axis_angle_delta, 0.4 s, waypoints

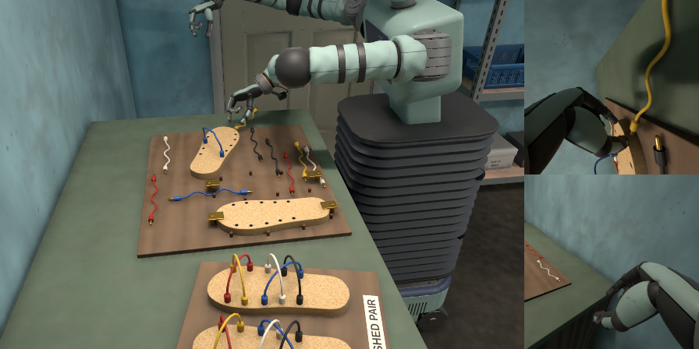R 616 -262 224, 3 52 -85, 92 33 23, 16, tips 13 20 105, 13 59 105, 5 36 62. L 531 0 46, 37 63 -68, -88 47 -4, 12, tips 13 -22 104, 13 -56 105, 6 -37 62. Base. Camera 593 1162 632, -10 -82 -56, -99 12 0

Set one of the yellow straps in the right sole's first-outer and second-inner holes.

right position: 0.0 0.0 0.0; gripper: 1.6; thumb: 0.0 0.0 0.0; index: 0.0 0.0 0.0; middle: 0.0 0.0 0.0
left position: 0.0 0.0 -2.7; rotation: 0.20 0.17 -0.96 1.2; gripper: 1.2; thumb: 0.0 0.0 0.0; index: 0.0 0.0 0.1; middle: 0.0 0.0 0.0
base: 0.0 0.0 0.0
